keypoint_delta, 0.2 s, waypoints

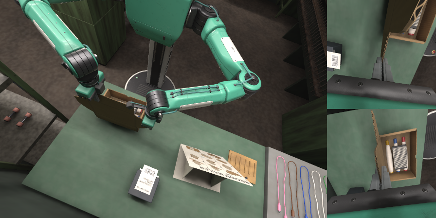R -198 581 316, -2 100 -2, 31 2 95, 2. L 27 652 242, -10 100 1, 31 2 95, 2. Base. Camera 864, 14 89 43, 99 -15 0

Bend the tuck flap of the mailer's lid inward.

R510506536486488449482496439 L500500500500500496502500505 B500500500
